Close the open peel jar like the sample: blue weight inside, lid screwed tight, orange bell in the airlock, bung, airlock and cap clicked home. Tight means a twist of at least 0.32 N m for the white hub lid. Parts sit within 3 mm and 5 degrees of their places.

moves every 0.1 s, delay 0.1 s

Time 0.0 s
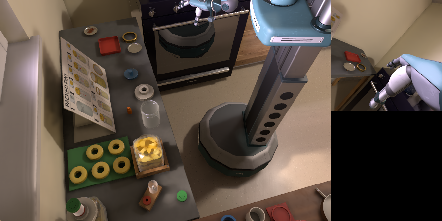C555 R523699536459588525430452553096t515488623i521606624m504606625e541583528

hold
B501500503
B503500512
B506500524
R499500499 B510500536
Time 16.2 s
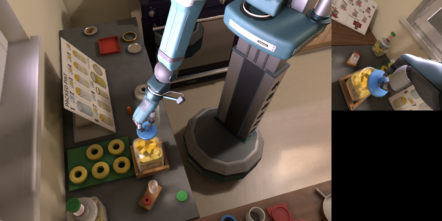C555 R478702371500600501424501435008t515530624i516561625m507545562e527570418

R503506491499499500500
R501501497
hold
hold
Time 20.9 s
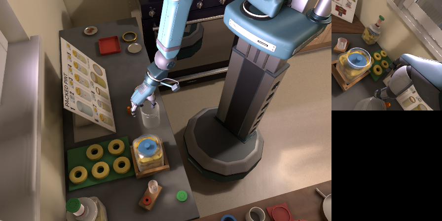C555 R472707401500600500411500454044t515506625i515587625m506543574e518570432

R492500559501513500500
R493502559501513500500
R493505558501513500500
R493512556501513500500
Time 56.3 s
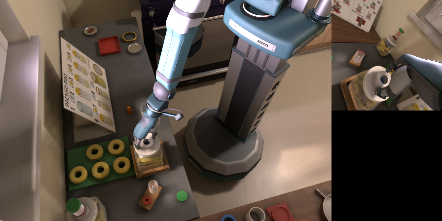C555 R476718366500600500424500434037t515511624i515583626m506543574e523585412

hold
R500501500
hold
R500501500
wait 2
R500501500
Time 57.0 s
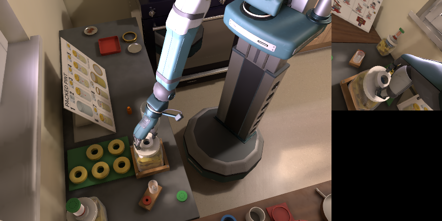C555 R476718366500600500425500434037t515511624i515583626m506543574e523585412

hold
R500501500
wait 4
R500499501
R500498500
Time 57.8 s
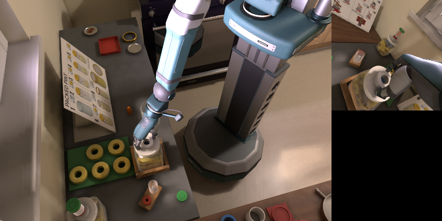C555 R476718366500600500424500434037t515511624i515583626m506543574e522585411

R500498500
R500498500
R500498500
hold
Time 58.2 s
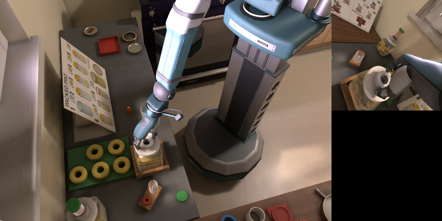C555 R476718366500600500424500434037t515511624i515583626m506543574e523585412

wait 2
Rt500505500i500496500
hold
Ri500496500
Rt500504500i500495500
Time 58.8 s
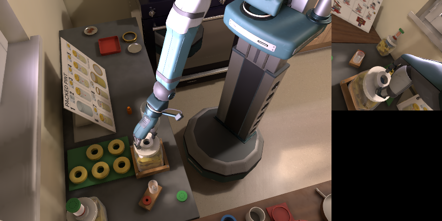C555 R476717366500600500425500434033t515514624i515580626m506543574e523585412

Rt500499500i500495500
Ri500494500
Rt500502500i500497500
Rt501507499i501493499m500500498
Rt501512499i502489498m500500497
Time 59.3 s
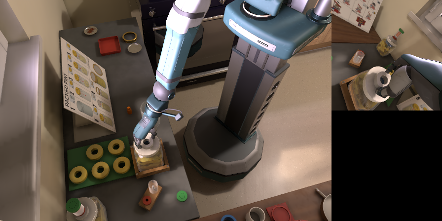C555 R476717366500600500425500434029t515515624i515575626m506544573e523585412

Rt501513498i502488497m500500497
Rt501514498i501487497m500500497
Rm500500497
Ri501487498m500500497
Rm500500497
hold
Rm500500497
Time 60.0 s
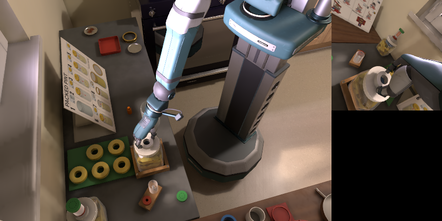C555 R476717366500600500425500434028t515516624i515575625m506544568e523585412

hold
Rm500500497
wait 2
R500499501t501520497i502481496m500501499
Rt502526494i503475493
R500500501i503474493
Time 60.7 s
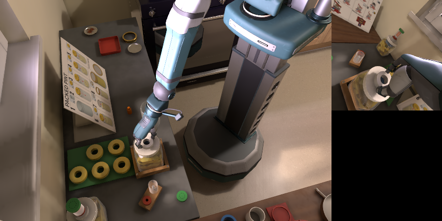C555 R476717366500600500425500434028t515517624i515575625m506544563e523585412

Rt502526494
R500499501499502499500i503473493
R500499502497505498500
R500500502495507498500
R500500502495508497500
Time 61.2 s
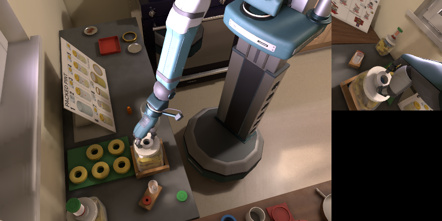C555 R476717366502600497422500438027t514517624i516575626m506545563e523584412

R499500503495509497500
R499500503495509497500
R499500503494509497500t508525494
R499500503494509497500
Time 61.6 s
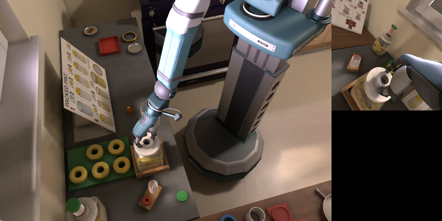C555 R476717366506599489415499448027t509518624i516575626m506545563e522585412

R499500504494509497500
R498500504495509497500t513525495
R498500504495509497500
R498500505494509497500t516524495i501473492
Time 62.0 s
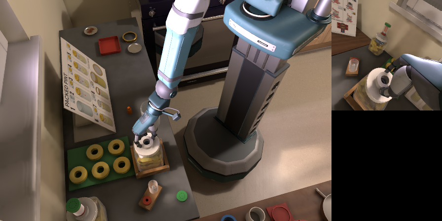C555 R477717365508598481409499458026t506519623i517575626m506545563e522585412

R498500505494508497500t518524495
R497500505495507498500t520524495
R497500505497505499500
hold
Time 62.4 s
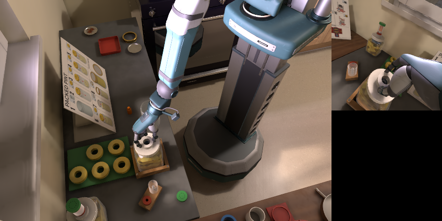C555 R477717365509596473406500466026t513519624i517575626m506545563e522585412

hold
R500499501500500500500
hold
hold
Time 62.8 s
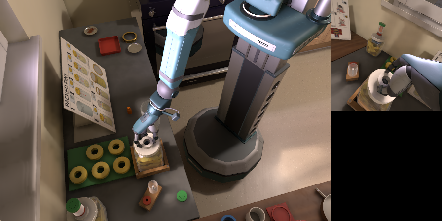C555 R477717364509596473406499466026t514519624i516575626m506545563e522586412

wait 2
Rt508517497i501481496
Rt503505499i500495499
Rt500499500i500501500
Rt500497500i500503500
Rt500494500i500504500m500500501
R499500502t500492500i499507500m500499505
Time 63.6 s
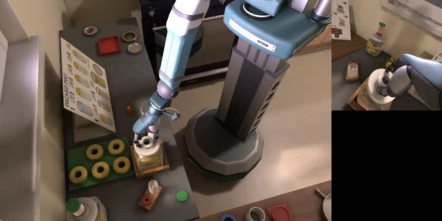C555 R477717365509596473406499466029t514517624i517577626m506545563e522586412

Rt501494500i499507499m500498507
Rt501498500i499502499m500499507
R499498501t500494500i499505500m500500506
R498492503500501500500t500493500i499506500
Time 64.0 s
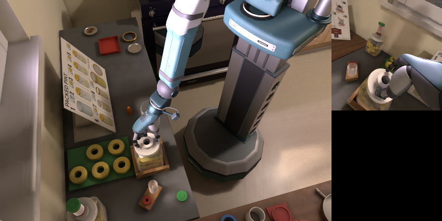C555 R477717365509596473406500466038t515511624i516584625m506543570e522586412

R498486504t500493500i500506500
R499482503m500500501
R500482501
R499488500
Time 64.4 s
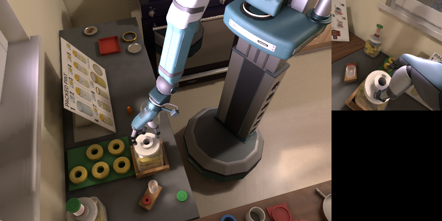C555 R476712366509596473405500467048t515504624i515590625m506543573e523581414

hold
R500500500
hold
hold
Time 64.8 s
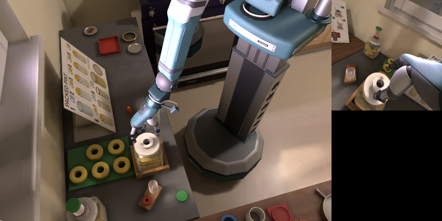C555 R476709366509596473405500467049t515503624i515590625m506543574e523579415

Rt500498501i501503501m500500506
Rt500493500i504508500m499504523
Rt500488500i506512500m498527544
Rt500488498i506512498m500552544
Rt500491499i505507499m501558527
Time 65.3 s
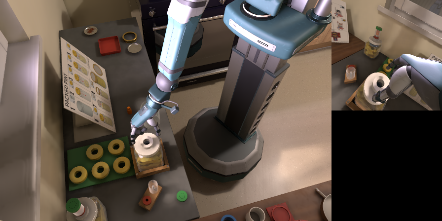C555 R476709366509596473406500467062t515496624i519599626m505547598e523579415

Rm502534508
Rm501518500
hold
hold
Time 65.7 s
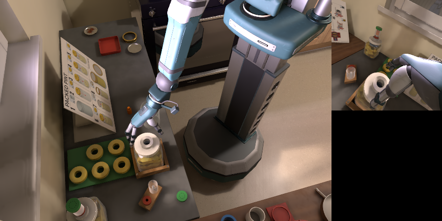C555 R476709366509596473406500467096t515488623i524605625m506601626e523579415

hold
R500500500502498501500t500516502i500488501m500489500
R500501499504495502500
R500501499505493503500t500514501i500488500m500489500
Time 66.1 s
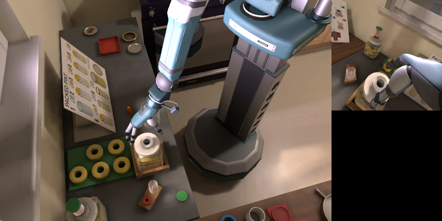C555 R476709366509596474406500466096t515491624i524602625m506604626e523579415

R500502499506492503500t500509499i500490499m500489499
R500502499506491504500t500509500i500490500m500489500
R500502499506490504500t500504500i500495500m500490500
R500501498506491504500t500504500i500496500m500495500
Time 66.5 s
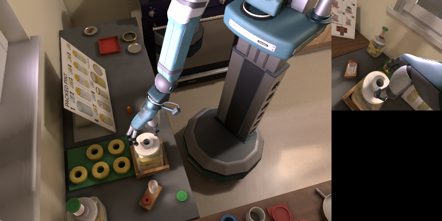C555 R476710366507598483411498455065t515508624i524586625m506588625e524579414

R501501498506491503500t500503500m500499500
R501502499506491503500t501513499i500493500m500496499
R501502499506491504500t500503500i500497500m500497500
R500502498506490504500t500498500i500501500m500499500
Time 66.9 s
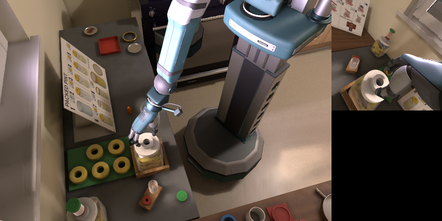C555 R476711366503600492418499443054t515514625i524581625m506583625e524579414

R501502499506490504500
R501503499505491504500m500502500
R501503499505492503500
R501505499505492503500t500499500
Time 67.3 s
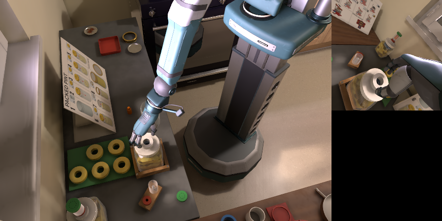C555 R476712366498600501427499432055t515512625i524582625m506582625e524580413

R500507500504493503500
R500508500503494503500
R501507499502494503500
R501507499502495503500
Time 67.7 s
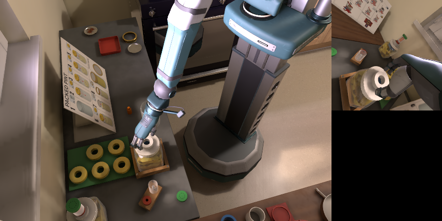C555 R476715366493600506434500425056t515512625i524582625m506582625e524582412

R501507500502495503500
hold
hold
hold
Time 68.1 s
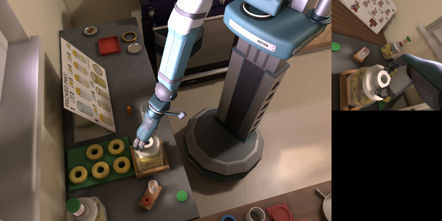C555 R476717366489599509440500420056t515512625i524582625m506582625e524584411

R500500500t500512500i500488500m500488500
hold
Rt500511500i500488500m500488500
Rt500505499i500499499m500500499
Rt501518496i499494498m500495497
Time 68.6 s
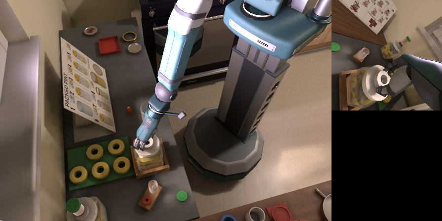C555 R476717366488599508439500420044t515516625i524575626m506575626e524584411

Rt502529492i498488497m500489495
Rt503530491i498486497m500486495
Rt503531491i498482497m500484496
hold
hold
Rt503532490
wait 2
R499500500499503498500
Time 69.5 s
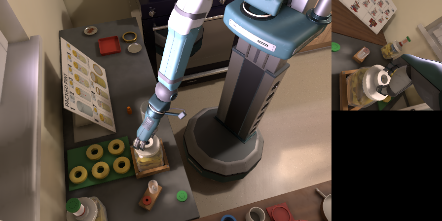C555 R476717366489599508439500420042t515518624i524575626m506575625e523584411

R499500501498505497500
R499499501497507496500
R499499501496508496500
R499500501496508496500
